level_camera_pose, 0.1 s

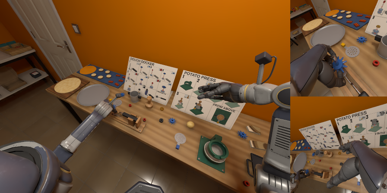R 236 320 334, -84 50 22, 44 38 81, 96, tips 15 -12 123, 21 106 124, 4 106 125, -13 107 122, -28 104 102. L -224 610 478, 23 93 29, 69 5 -72, 21, tips 16 -22 106, 17 -72 107, 6 -45 63, -10 -43 56, -22 -42 51. Base. Head 11 46. Camera 694, 0 72 70, 100 0 0
R559580333416550522544538581096t500500500i500500500m500500500r500500500l500500500 L444652370523593529569505428021t500500500i500500500m500500500r500500500l500500500 B500500500 E500500

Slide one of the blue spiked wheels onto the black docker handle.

L444660370524593529569505428007t501494498i501507498r500501500
